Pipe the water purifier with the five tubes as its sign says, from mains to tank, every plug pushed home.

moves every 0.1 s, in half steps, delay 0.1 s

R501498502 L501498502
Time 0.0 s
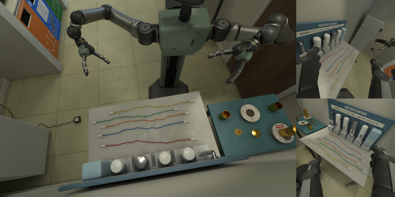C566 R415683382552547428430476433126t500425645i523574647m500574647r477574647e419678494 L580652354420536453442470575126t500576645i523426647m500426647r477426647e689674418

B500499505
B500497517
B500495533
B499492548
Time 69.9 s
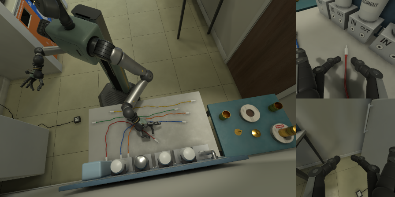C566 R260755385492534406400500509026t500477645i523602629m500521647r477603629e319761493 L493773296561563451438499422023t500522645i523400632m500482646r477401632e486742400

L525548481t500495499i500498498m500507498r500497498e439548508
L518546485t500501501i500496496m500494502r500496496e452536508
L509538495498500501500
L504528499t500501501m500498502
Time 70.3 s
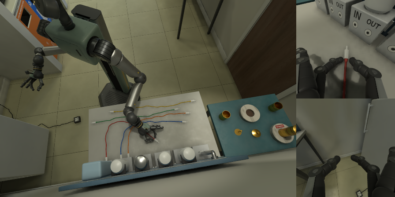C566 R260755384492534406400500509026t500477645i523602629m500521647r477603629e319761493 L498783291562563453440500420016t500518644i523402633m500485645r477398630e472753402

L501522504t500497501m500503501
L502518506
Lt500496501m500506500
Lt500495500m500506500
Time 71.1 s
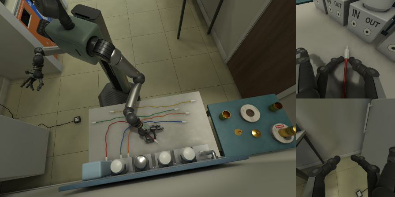C566 R260755385492534406400500509026t500477645i523602629m500521647r477603629e319761493 L498784290562562452439501421010t500516646i523402633m500489647r477395627e470754402

Lt500493497i500498499m500509496
Lm500506498r500505505
Li500498498r500506505
hold
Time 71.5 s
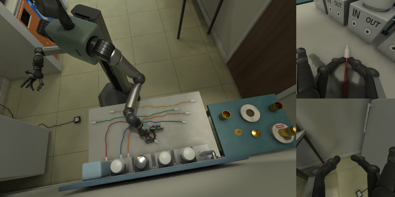C566 R260755385492534406400500509026t500477645i523602629m500521647r477603629e319761493 L498784290563562453439501421004t500515645i523402633m500493645r477395627e471754401

Li500501501r500504504
Lt500496499i500500501m500502499r500502502
L503518508t500498500i500496497m500502500
Lt500495498i500498498m500505498r500504503
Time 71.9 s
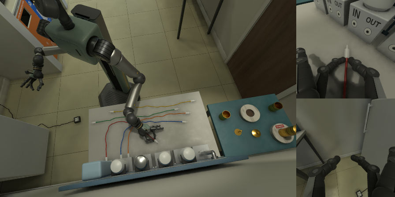C566 R260755385492534406400500509026t500477645i523602629m500521647r477603629e319761493 L498784290563562453439501421005t500515645i523401633m500493645r477396628e471754401

Li500499499m500506498r500504504
Lr500505504
Li500500499
Lr500505504
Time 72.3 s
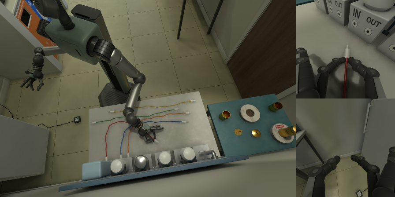C566 R260755385492534406400500509026t500477645i523602629m500521647r477603629e319761493 L498784291563562454440502420004t500515645i523402633m500493645r477397629e471753401

Li500499499
Li500496497r500501501
L500520506t500497499m500502499
Lt500498499i500493494r500499500
